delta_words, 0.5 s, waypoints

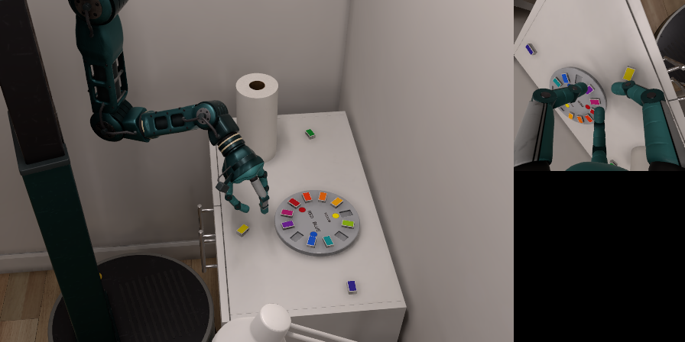R 3 1147 1095, 31 93 -18, -50 32 80, 43, tips 0 -29 153, 26 15 152, -26 15 152. Base. Camera 1255, 0 69 73, 100 0 0

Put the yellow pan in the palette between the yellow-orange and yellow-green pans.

R left 39 away 6 tipnear 9 ccw 14 tipleft 5 open 1i500500500m500500500 B500500500
